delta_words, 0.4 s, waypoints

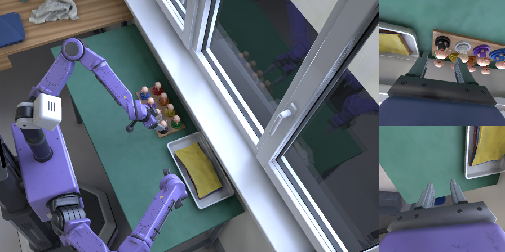R 109 1538 527, 12 99 7, 87 -14 47, 40. L 24 1565 914, 47 85 25, -47 0 88, 65. Base. Camera 2410, 9 86 50, 99 -11 0

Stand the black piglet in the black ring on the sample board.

R right 0 open 40 L left 43 up 58 near 24 tipnear 2 tipleft 5 open 25 B500500500
